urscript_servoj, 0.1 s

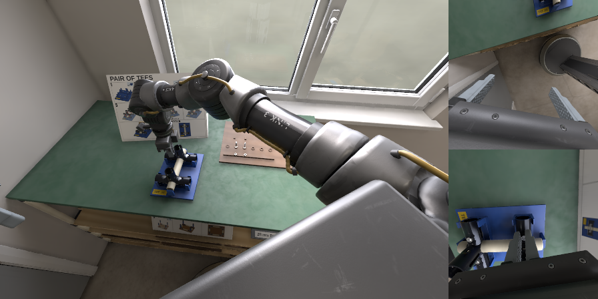R joints 90 -10 -122 46 -66 22 -98, 625 -28 76, 0 0 -100, 93 -37 0, 9. L joints 136 42 -119 127 -73 29 -70, 420 290 334, 0 0 -100, -87 -50 0, 110. Torso joints 762. Base. Camera 119 -32 652, 57 -27 -77, -43 -90 0
servoj([1.5757, -0.1782, -2.1333, 0.7945, -1.1454, 0.3872, -1.7062]) # right
rq_move(233) # right
servoj([2.3778, 0.7375, -2.0719, 2.2156, -1.2818, 0.5016, -1.2150]) # left
rq_move(0) # left
set_torso([0.762])
set_base([0.000, 0.000, 0.0000])

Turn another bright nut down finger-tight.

servoj([1.5295, -0.1815, -2.0103, 0.6952, -1.2480, 0.3021, -1.2931]) # right
rq_move(239) # right
set_base([0.000, 0.000, -0.0001])
